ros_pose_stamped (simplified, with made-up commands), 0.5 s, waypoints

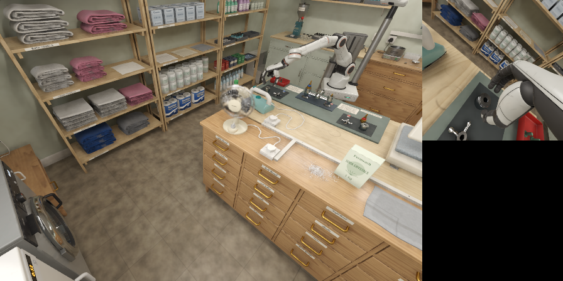R 542 -581 947, -1 1 -100, -25 -97 -1, 62, tips 21 25 177, 34 108 178, 9 108 178, -14 57 94, -30 56 84. Base. Camera 2167 -426 1662, -69 -29 -66, -40 91 2
pose: {position: {x: 0.5419, y: -0.5809, z: 0.9475}, orientation: {x: -0.992, y: 0.124, z: 0.007, w: 0.003}}
gripper: {position: 0.0618}
thumb: {thumb_x: 0.0213, thumb_y: 0.0249, thumb_z: 0.1767}
index: {index_x: 0.0342, index_y: 0.1077, index_z: 0.1776}
middle: {middle_x: 0.0086, middle_y: 0.1082, middle_z: 0.1780}
ring: {ring_x: -0.0137, ring_y: 0.0571, ring_z: 0.0938}
little: {little_x: -0.0300, little_y: 0.0556, little_z: 0.0843}
base: {forward: 0.0000, left: 0.0000, turn_left: 0.000}

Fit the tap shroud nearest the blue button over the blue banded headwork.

pose: {position: {x: 0.5435, y: -0.5870, z: 0.9380}, orientation: {x: -0.993, y: 0.115, z: -0.001, w: -0.002}}
gripper: {position: 0.0610}
thumb: {thumb_x: 0.0213, thumb_y: 0.0258, thumb_z: 0.1767}
middle: {middle_x: 0.0087, middle_y: 0.1072, middle_z: 0.1780}
little: {little_x: -0.0297, little_y: 0.0557, little_z: 0.0845}
base: {forward: -0.0001, left: -0.0001, turn_left: 0.000}
